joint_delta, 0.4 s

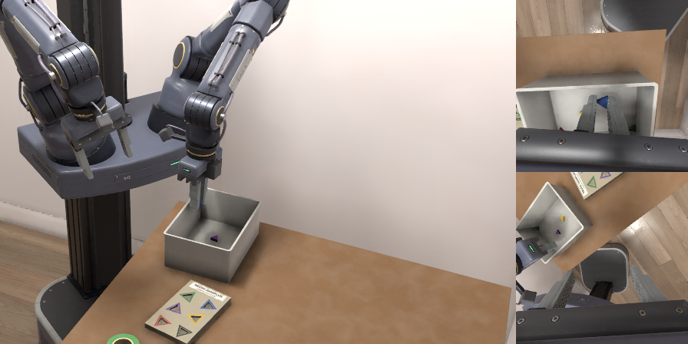R joints 7 9 5 96 -7 74 1, 418 -247 269, 1 25 -97, -1 -97 -25, 79. L joints -16 48 24 97 -39 56 -93, 422 -35 102, -1 -5 -100, -43 90 -4, 15. Torso joints 500. Camera 1614 -836 1077, -66 54 -53, 60 80 6

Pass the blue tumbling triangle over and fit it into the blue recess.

R568552495495669460381444 L588440529534646397631485
